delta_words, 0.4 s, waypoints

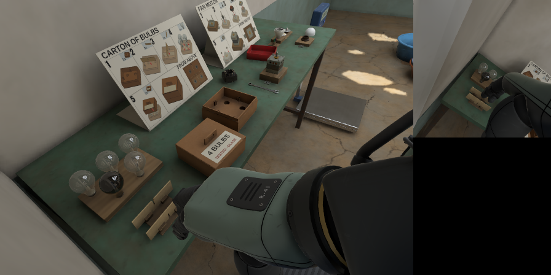R 7 302 90, 0 100 0, -80 0 60, 115, tips 19 -13 147, 30 124 149, 8 126 150, -13 48 80. Camera 546, -4 71 70, 100 6 0

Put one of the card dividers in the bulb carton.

R left 21 down 13 away 29 tipaway 0 close 26t500515501i500483501m500484500r500500500
